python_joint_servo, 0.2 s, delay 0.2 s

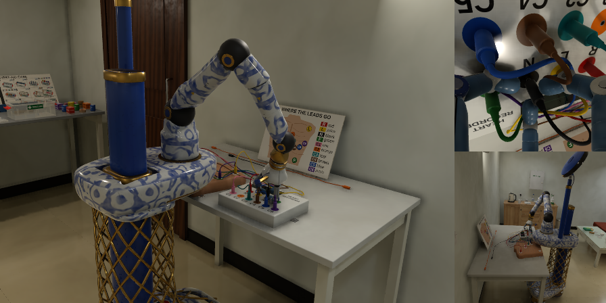R joints 94 46 29 119 -3 35 -127, 251 -278 61, 21 36 -91, 46 78 42, 22, tips 0 -21 133, 16 9 132, -16 9 132. Torso joints 592. Base. Camera -837 -1101 614, 69 66 -28, 70 -72 3
arm.servo_j([1.648, 0.796, 0.513, 2.080, -0.052, 0.619, -2.213])
arm.gripper.move(0.022)
arm.move_thumb(0.000, -0.021, 0.133)
arm.move_index(0.016, 0.009, 0.132)
arm.move_middle(-0.016, 0.009, 0.132)
torso.move(0.592)
base.move(0.000, 0.000, 0.000)

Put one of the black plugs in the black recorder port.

arm.servo_j([1.518, 0.703, 0.436, 2.165, -0.102, 0.491, -2.098])
arm.gripper.move(0.021)
arm.move_thumb(0.000, -0.021, 0.134)
